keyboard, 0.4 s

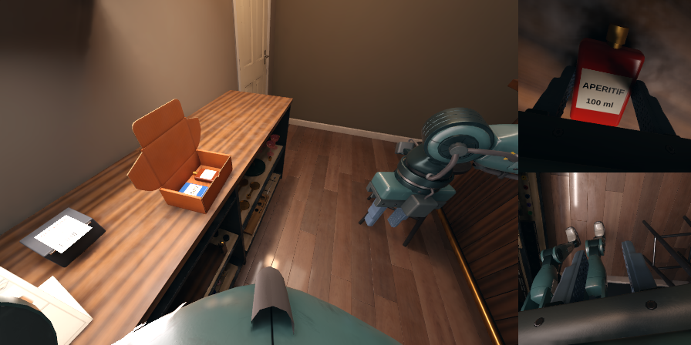R 267 335 218, 0 100 1, 100 0 -5, 40. L -763 491 18, 0 100 1, 12 -1 99, 64. Base. Head 3 42. Camera 1421, 0 67 74, 100 0 0

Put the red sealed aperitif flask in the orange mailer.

L> d3 r79 s1 x4
